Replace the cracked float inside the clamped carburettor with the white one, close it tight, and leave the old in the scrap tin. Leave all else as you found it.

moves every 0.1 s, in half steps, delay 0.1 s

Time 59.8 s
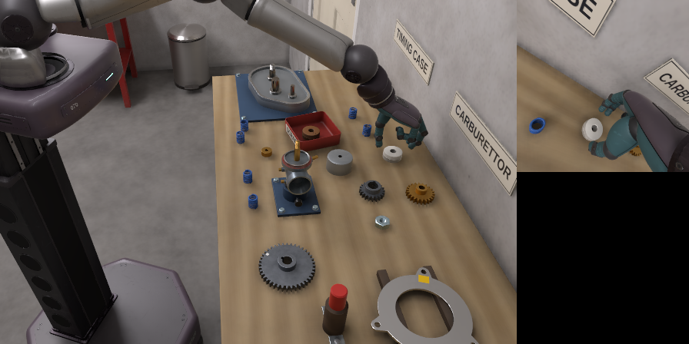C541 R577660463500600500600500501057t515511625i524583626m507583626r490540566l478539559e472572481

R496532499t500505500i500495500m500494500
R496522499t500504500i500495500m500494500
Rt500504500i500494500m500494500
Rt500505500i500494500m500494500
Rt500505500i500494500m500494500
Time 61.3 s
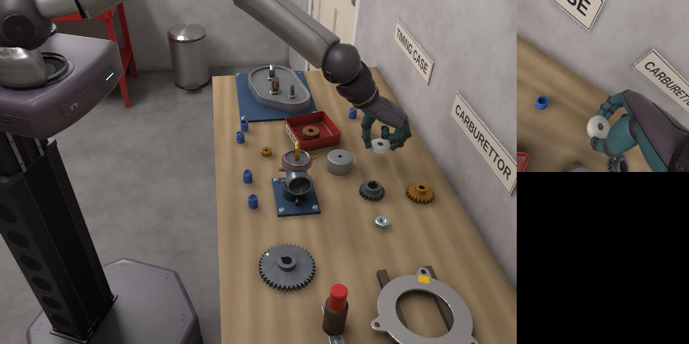C541 R565653456501600500600499501038t515519625i524571625m507572626r490540561l479540555e468555483

R398418443i499496499r500501497l500501498e457398496
R397422442502496501500e455404492
R395426441502496501500
R393432440r500501498l500501498
R392436439500496500500
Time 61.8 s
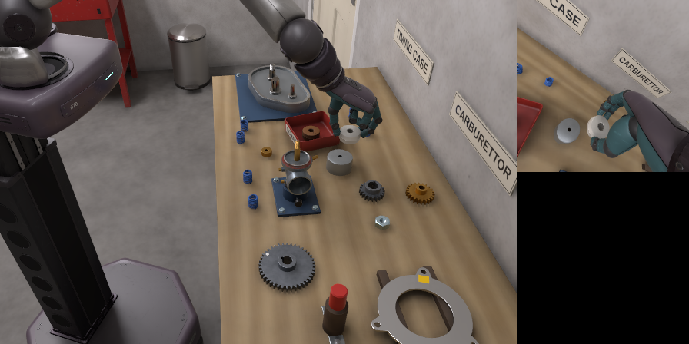C541 R544637444501600500600499504038t515519625i524571625m507572626r490541558l478541553e459532481

R390440438499496502500
R398448443t501510499r499501499
R413458450
R435476465500498500500
R459498475500498500500e494492494
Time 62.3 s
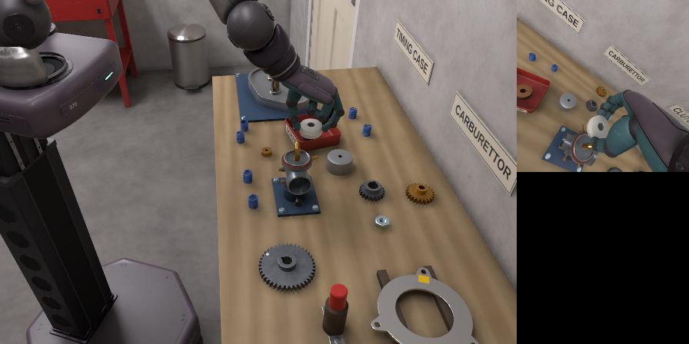C541 R522625433500600500600500506038t515519625i524571625m507572626r490542556l478542551e448516476

R479510489
R490512493
hold
hold
hold
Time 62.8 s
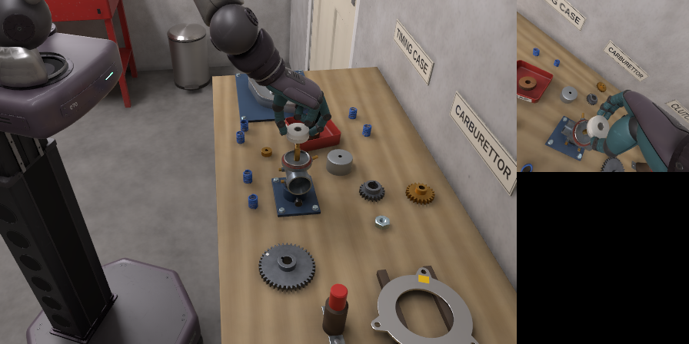C541 R517625430500600500600500507038t515519625i524571625m507572626r489542556l478542551e448516475

hold
R500510500
R501524498
R501538498
R498546499
R497546501
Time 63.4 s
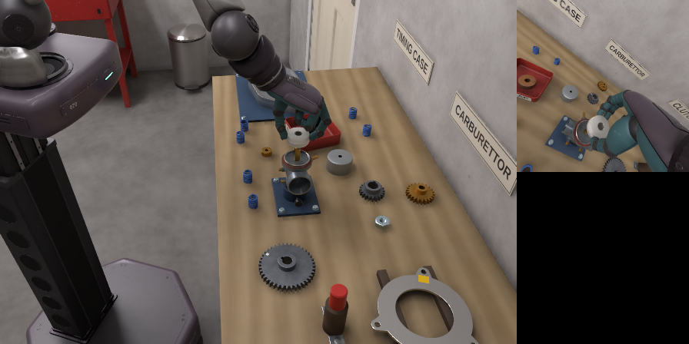C541 R518630429500600500600500507038t515519625i524571625m507572626r489542556l478542551e451519475

R496544499
R497536498
R497528498t501507499i500497500m499496499
R498518499t500502500i500499500m500499500
Rt500499500i500501500m500501500
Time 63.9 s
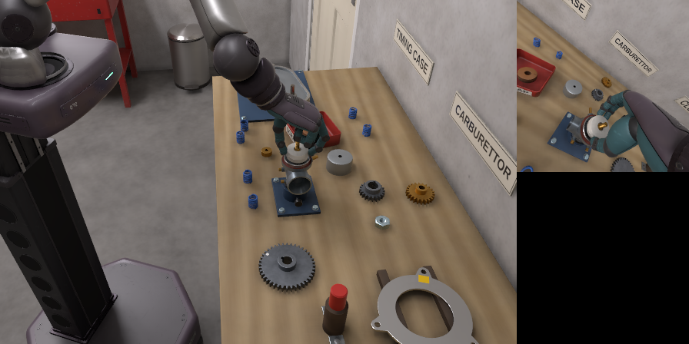C541 R517638430500600500600500507038t515518625i524571625m506572626r489542556l478542551e456524476

Rt500497500i500503500m501503500
Rt500495500i500505500m500505500
Rt500494500i500507500m500507500r500500503l501498503
Rt500497500r500499504l500499503
Rt500500499m500503500r500498507l501498505
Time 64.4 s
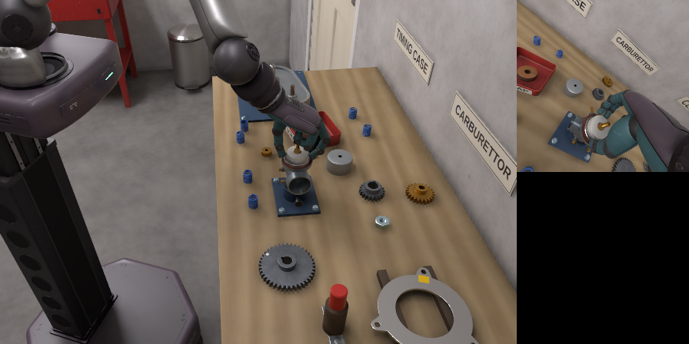C541 R518639430500600500600500507048t515514625i524576625m507577626r490542556l478542551e456525476

Rr500500504l500499503
Rr500500504
Rr500500502l500500502
Rr500500502
Rr500500502
Rl501500502
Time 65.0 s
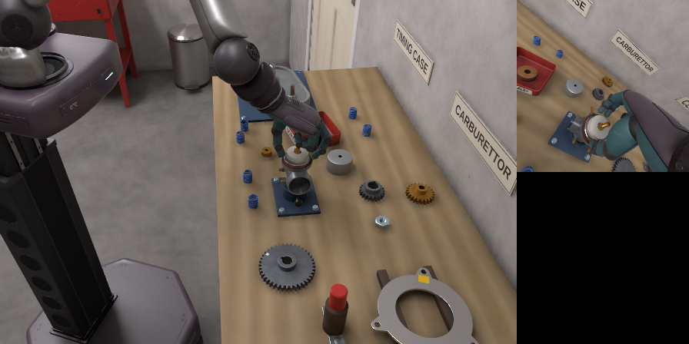C541 R518639430500600500600500507051t515514624i524579625m507580626r490541565l478540559e456525476

Rr500499501
R498492499r500499501
R498478499l500499501e489490502
R507468507e483484503
R518470519500498500500e483486508
R538482537t500490500i500511500m500510499e491498513
R559498555500496500500e503516521
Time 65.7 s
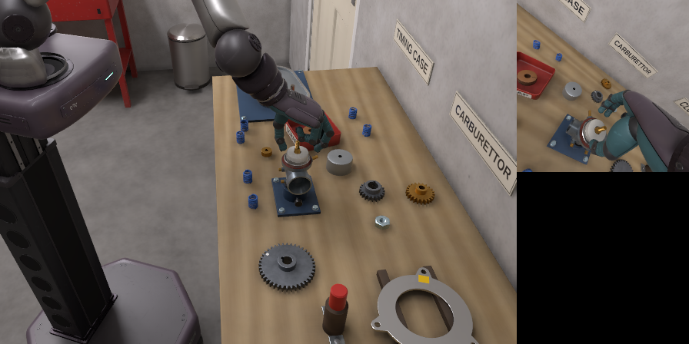C541 R520635432500600500600500507052t515513624i524580625m507581626r490540566l478539560e453522477

R574512570500496500500
R583520578500494500500
R583530578
R577544572501496498500
R562562559501496498500
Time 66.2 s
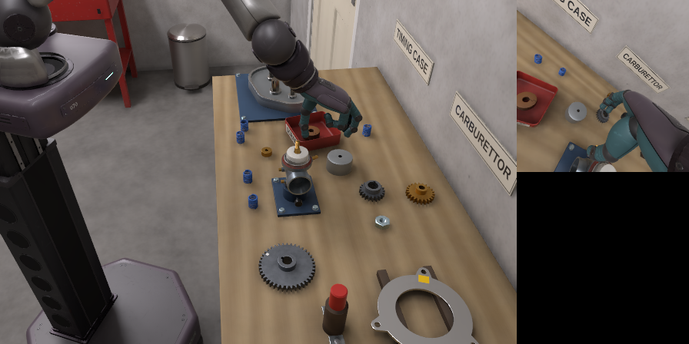C541 R536638447500600500599500510071t515504624i524590625m507590625r490540566l478539560e457530481

R541578539501494498500e537574512
R522578521
R507564507
R500540500
hold
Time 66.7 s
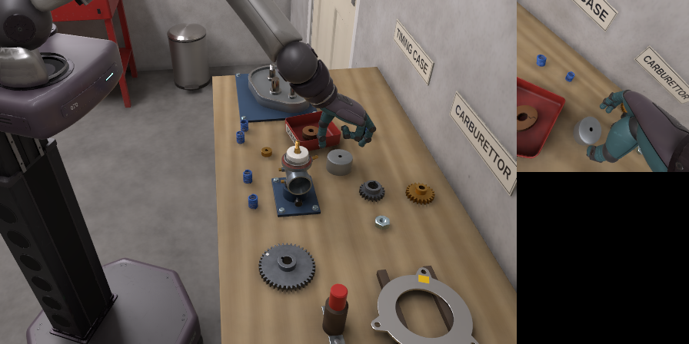C541 R544653454500600500599500513072t515504624i524590625m507590625r490540566l478539560e463541483

R497506498500498500500
hold
R497498501
hold
R497498501
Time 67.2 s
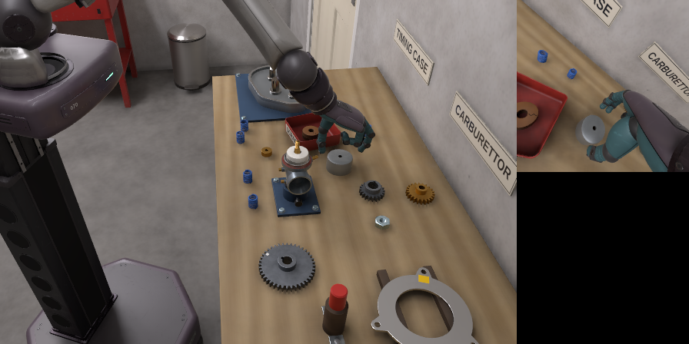C541 R544655454500600500599500514072t515504624i524590625m507590625r490540566l478539560e464543483

R498508499
R498518499
R498532499
R498538499t500507500i500495500m500495500
R497538498
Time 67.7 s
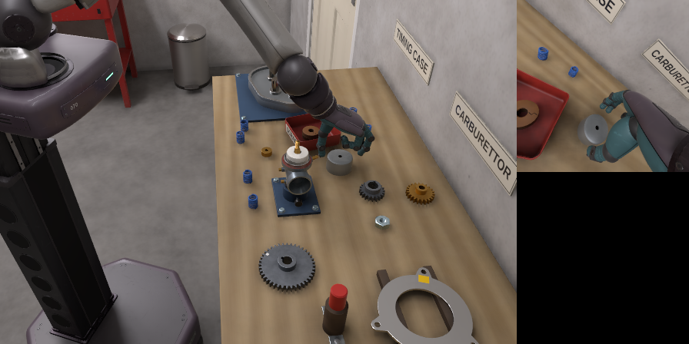C541 R544659454500600500599500514071t515504624i524590625m507590625r490540566l478539560e465545483

R498530499t500507500i500495500m500495500
Rt500506500i500495500m500495500
Ri500495500m500495500
Rt500504500i500495500m500495500
Rt500499500i500495500m500501500
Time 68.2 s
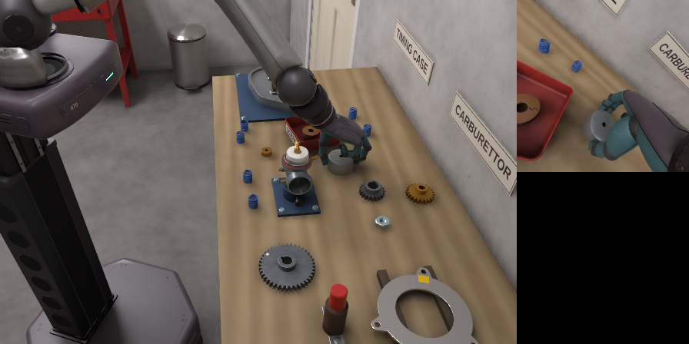C541 R544664454500600500599500514055t515512624i524582625m507583625r490540566l478539560e467550482

R497500498t500503500i499499500m500499500
Rt500509500i499498500m500497500r500500498l501501498
R497490498t500514499i499496499m499494499r500500497
R497476498l501501497e493488507
R498452499i500493500m500493499r500500497
R496426499r500500497l501500498
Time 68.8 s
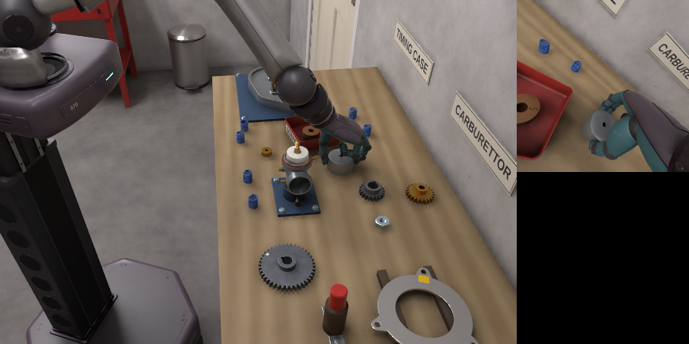C541 R544663454500600500599500514053t515513624i524581625m506583625r490540564l479540558e466549483

R492406495l500500498
R483398486r500500497l500500498
R470398473
R454402461t501512499i499494499r500501497l500501498e458426492
R440408446
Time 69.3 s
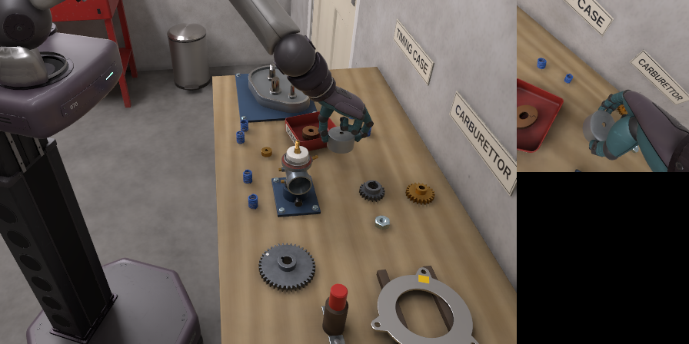C541 R542645452500600500599500514053t515513624i524581626m507582625r490540560l479540554e460535482

R426420435
R418430428r500501498l500501498
R414438423
R420448429
R432458439r500501499
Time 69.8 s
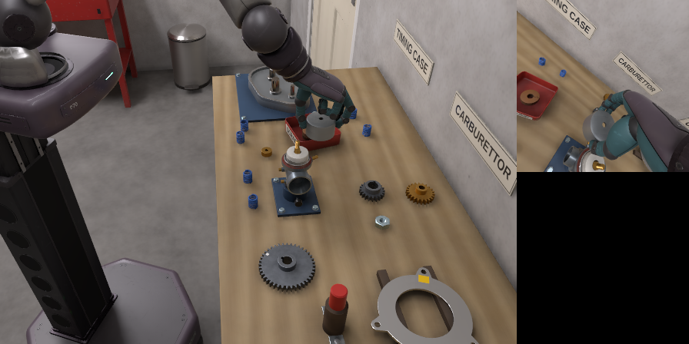C541 R527628439500600500599500514053t515513624i524581625m507582625r490541557l478542552e451519477

R450476456
R470498473
R483510486
hold
R497504498
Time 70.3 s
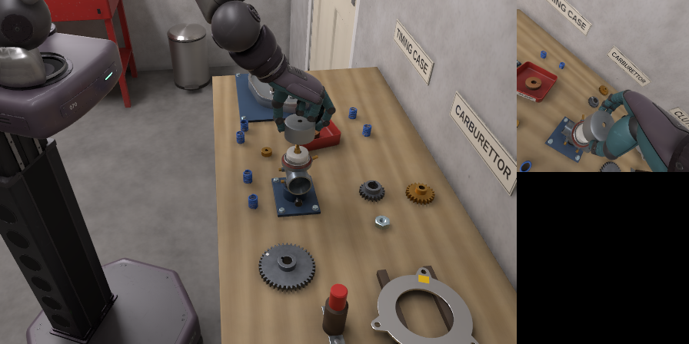C541 R517624430500600500599500514053t515513624i524581625m507582625r490542556l478542551e447514472

hold
hold
hold
R496508499e507510507
R496518499
R496528499
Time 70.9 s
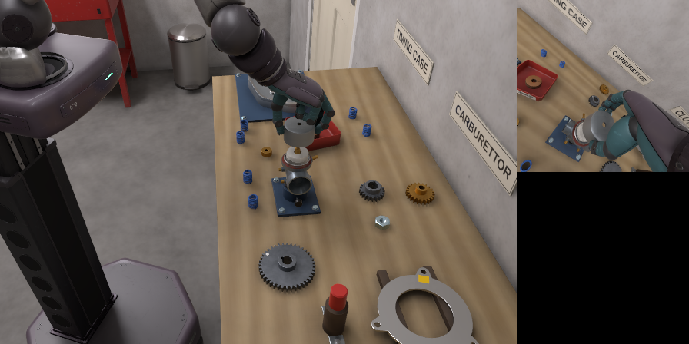C541 R517625430500600500599500514053t515513624i524581625m507582625r490542556l478542551e448514472

R497534498
R497536498
R497536498
R498534499
R498532499
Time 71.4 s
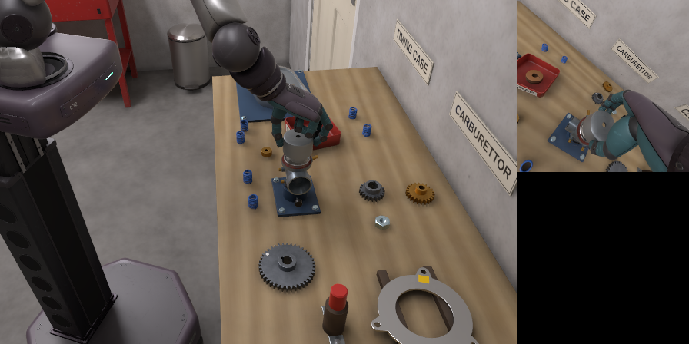C541 R517633430500600500599500514053t515513624i524581625m507582625r490542556l478542551e453520472

R498528499
R497522498t500509499i500496500m500496499r500501500
R497514498t500503500i500499500m500499500r500501500
Rt500499500i500501500m500501500r500499500
R498502499t500497500i500503500m500503500r500499500
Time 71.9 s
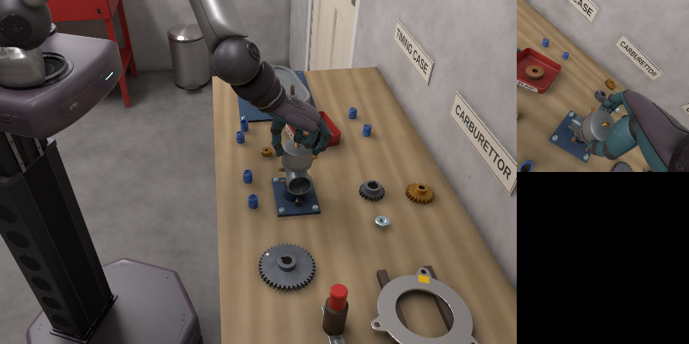C541 R517638430500600500599500514055t515512624i524581625m507582625r490543556l478542551e456523472

Rt500495500i500505500m500505500
Rt500494500i500506500m500506500r500499504l501498502
Rt500496500i500504500m500502500l501498503
Rr500499507l501498506
hold
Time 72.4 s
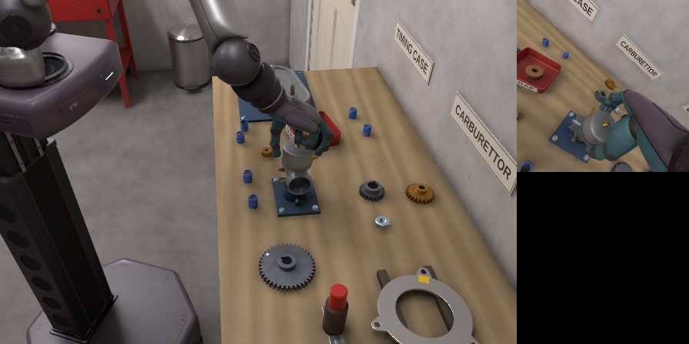C541 R517638430500600500599500514066t515506625i524588625m507588625r490541561l479539555e456523472

Rr500500504
Rl500500502
Rr500500502l500500502
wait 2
R497484498
R496468499
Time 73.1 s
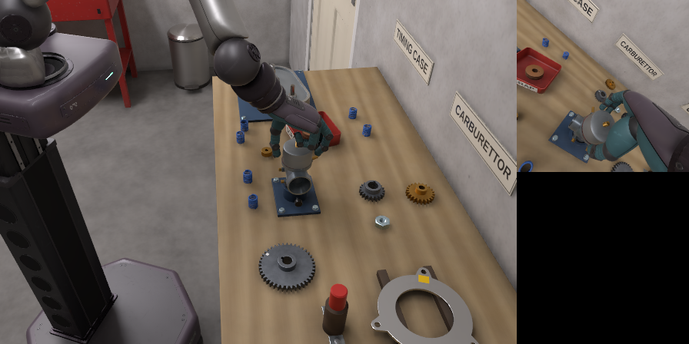C541 R517638430500600500599500514066t515506624i524588625m507587625r490541566l479539559e456523472

R493452507500496500500e470470506
R490448520500490500500t500506500i500494500m500494500
R482468538500478500500t500512500i500488500m500488500
R474498557500470500500i500488500m500488500
R468530575500458500500t500510500i500495500m500495500
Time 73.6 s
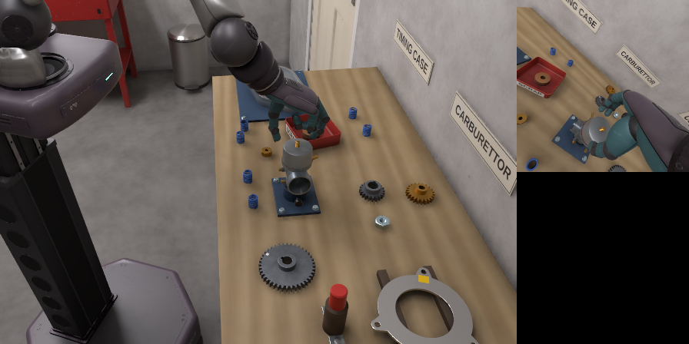C541 R515630434500600500598500522051t515513625i524579626m507579625r490541566l479539559e450517473

R461552589500452500500t500503500i500495500m500496500
R458562594500448500500t500502500e517532528
R457566599501446498500i499498500m500498500
R457568599501446498500t500506499i499496499m500496499r500500499l500500499
R459572592501446498500t500502500i500498500m500499500r499500500l501500500
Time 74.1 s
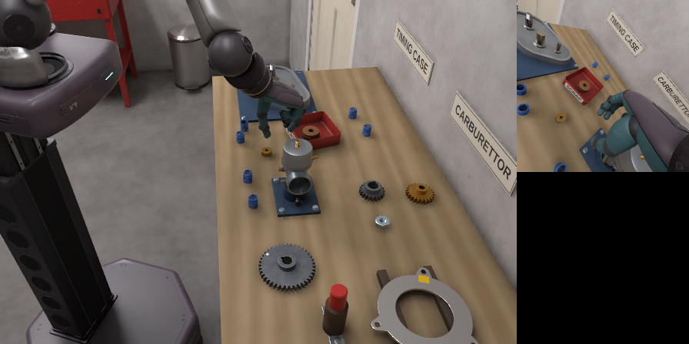C541 R507644456500600499581500559038t515520624i523573625m507573625r490541566l479539559e453523479

R466576574502448501500i501500500
R476578551502452501500i500502500r500500501l500500501
R485566526502464501500e538562508
R492548509500476500500
R496526502
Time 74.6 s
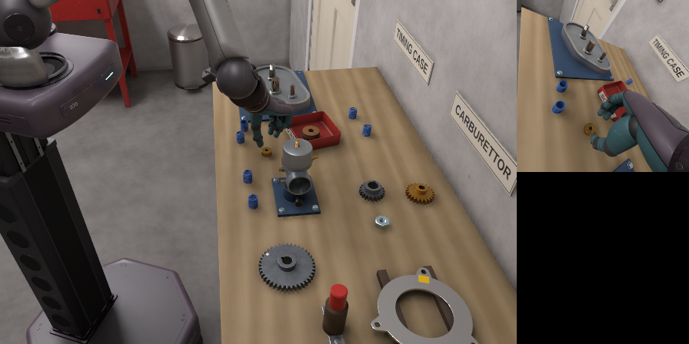C541 R502658467500600500560500580036t515521625i524573625m507572625r490541566l479539560e459533482

R497510501501494498500
hold
hold
hold
R499512497
R499524497t500506500i500496500m500495500
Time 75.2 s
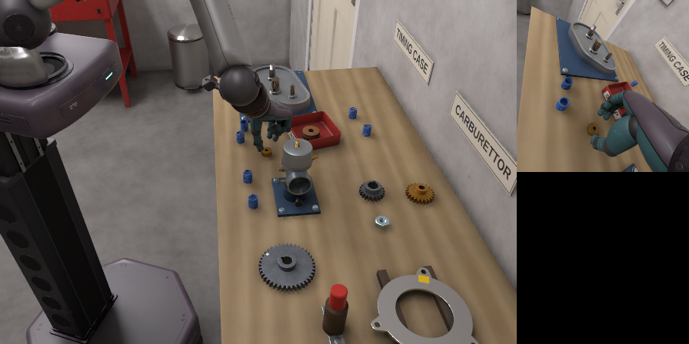C541 R502660467500600500556500583036t515521625i523573625m507572625r490541566l478539560e461537482

R498532496
R498530496m500495500
R498520499t500505500i500496500m500495500
Rt500505500i500496500m500495500
R497502501m500495500
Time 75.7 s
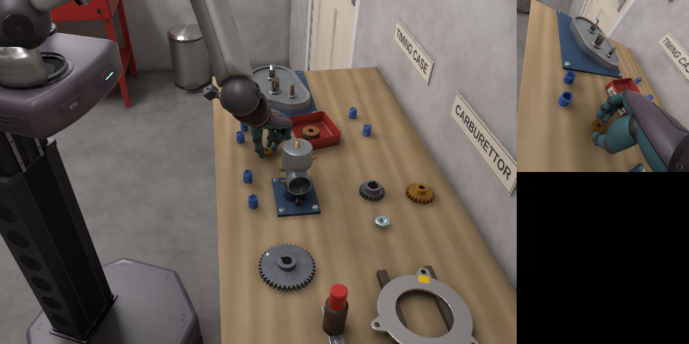C541 R502666467500600500556500583024t515528625i523568625m507565625r490541566l478539560e464541482

Rt500499500i500496501m500499500
Ri500496500
Ri500498500
R498494499500494500500t500509498i500499499m499496499r500500499l500500499
R498482499500482500500t501514497i500498499m499494498r500500497l501500497
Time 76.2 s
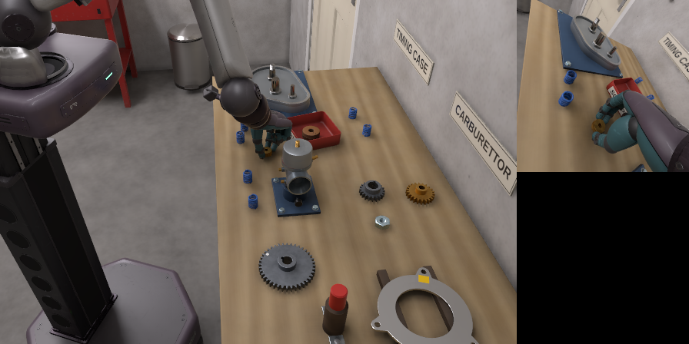C541 R502666467500600500556500583022t515527625i524564626m507564625r490541566l478539560e463541482

R499462497500460500500t501510498i500499499m500496499
R498440499500436500500i499497499m500495498r500500497e492482497
R498420499500412500500t500509498i499495499r500500497l501500497e489480498
R497406498500394500500t500511497m500494498e488480500
R498400492500382500500t501512496i499494498m500493497r500500497
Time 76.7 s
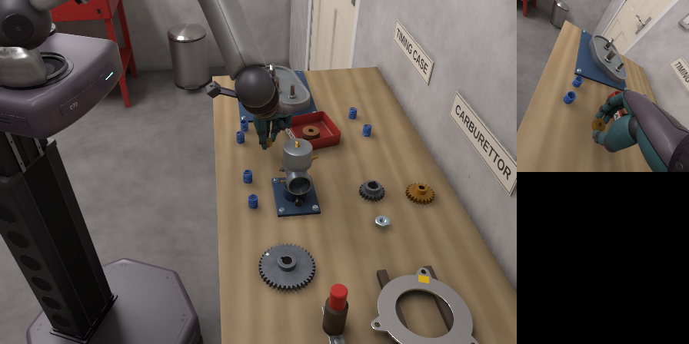C541 R503656467501600500518500598019t515530625i524565625m506563625r490540562l479539556e462537481

R502406482499376502500t501514496i499494498r500500497l500500498
R507418471499376502500t501514496m499492497l500500498
R512434460499376502500r500501497
R517450449499376502500l500501498
R523462439499374502500i499494498
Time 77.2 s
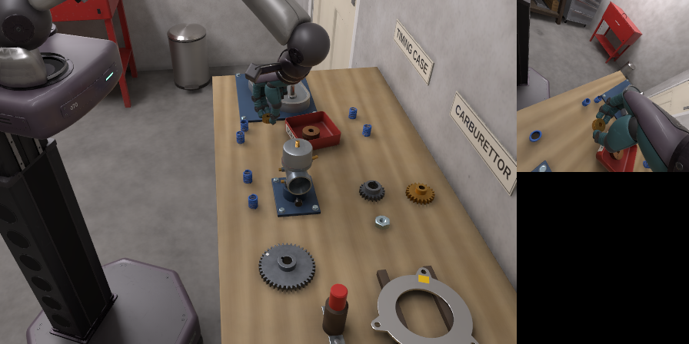C541 R504639463501600500440501580018t515531624i524564625m506563625r491540558l479539553e462537480

R525472433499374502500r499501499
R526476431499374502500
R526478431500376500500r499501499l500501500
R525478433500374500500e484524554
R526478431500374500500e470538583
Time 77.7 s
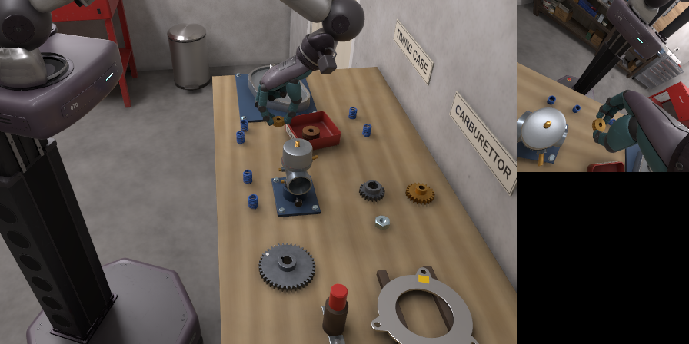C541 R510632448501600500400501491018t515530624i523564625m506563625r490542556l478541551e463542483

R525478433499374502500e460560605
R524478434497378501500e454564604
R523478436498384499500e450564594
R519480445498402499500e456556574
R515482459498426499500e467538550
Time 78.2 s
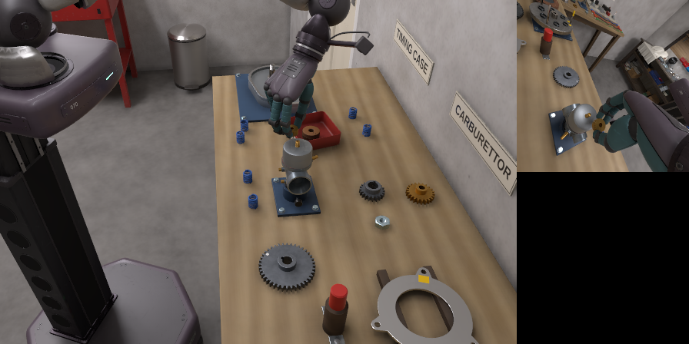C541 R515629435500600501438501421018t515530624i523564625m506563625r490542556l478541551e456551499

R508488474498454499500
hold
R500498493498492499500
hold
hold
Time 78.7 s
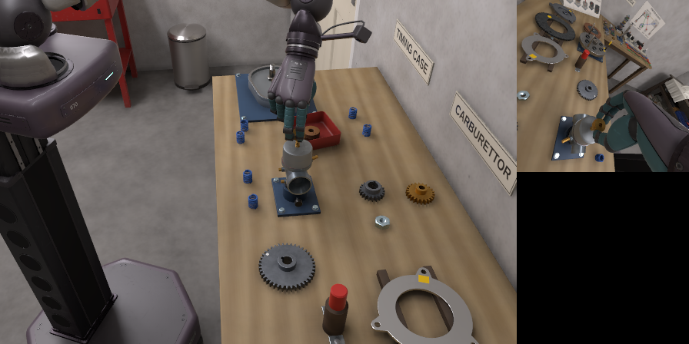C541 R517626429499600500469500405018t515530624i523564625m506563625r490542556l478541551e452555506

hold
R494508501
R492516502
R493524503
R496522499
